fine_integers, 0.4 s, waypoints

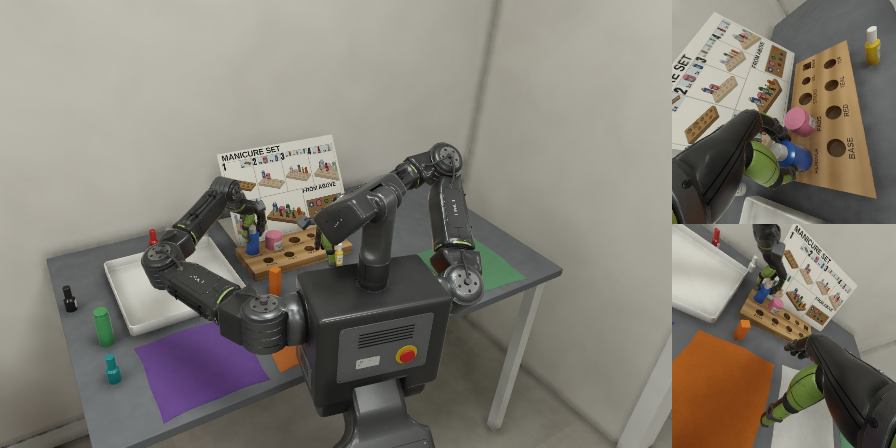R 295 9 184, 0 0 -100, 100 0 0, 96, tips 15 -12 123, 21 106 124, 4 106 125, -13 107 122, -28 104 102. L 597 141 91, 2 3 -100, -69 73 0, 35, tips 15 -19 124, 23 -69 125, 7 -70 125, -10 -43 56, -22 -42 51. Base. Camera -775 376 967, 81 -29 -51, -31 -95 5
29513,918,18446,22208,22210,-23,9600,1492,-1201,12307,2112,10563,12425,394,10632,12533,-1256,10666,12163,-2814,10435,10223,59696,14104,9123,-11482,28892,268,3517,1459,-1920,12443,2324,-6869,12534,690,-7006,12550,-973,-4258,5565,-2180,-4184,5055,0,0,0

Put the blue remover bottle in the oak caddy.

29505,922,18446,22202,22209,3,9600,1492,-1200,12307,2112,10562,12425,393,10631,12533,-1256,10666,12164,-2814,10435,10224,59710,14118,9097,-11486,28891,269,4002,1450,-1558,12453,2318,-7188,12537,690,-7332,12565,-976,-4234,5569,-2144,-4185,5050,0,0,0
